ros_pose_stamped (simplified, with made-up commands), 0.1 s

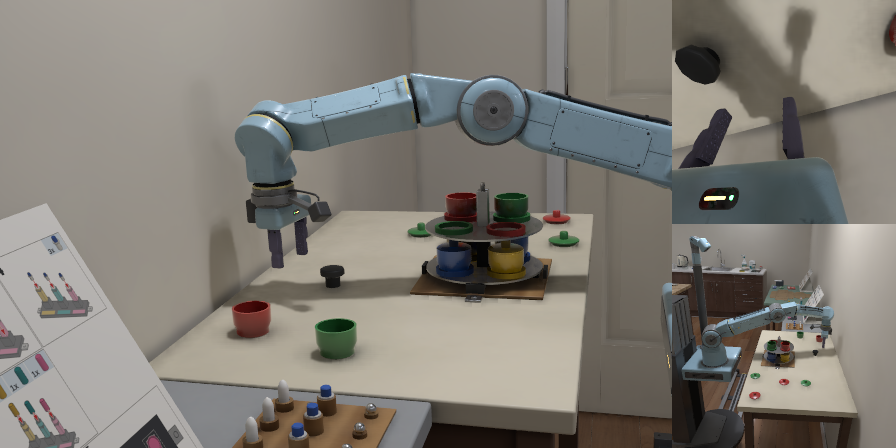R 751 157 925, 0 -1 -100, 18 98 -1, 64. Base. Camera 266 1329 1287, 31 -92 -24, -95 -30 -6
pose: {position: {x: 0.7512, y: 0.1570, z: 0.9247}, orientation: {x: -0.088, y: -0.996, z: 0.003, w: 0.002}}
gripper: {position: 0.0641}
base: {forward: 0.0000, left: 0.0000, turn_left: 0.000}

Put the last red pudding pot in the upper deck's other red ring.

pose: {position: {x: 0.7512, y: 0.1569, z: 0.9250}, orientation: {x: -0.088, y: -0.996, z: 0.002, w: 0.001}}
base: {forward: 0.0000, left: 0.0043, turn_left: 0.000}
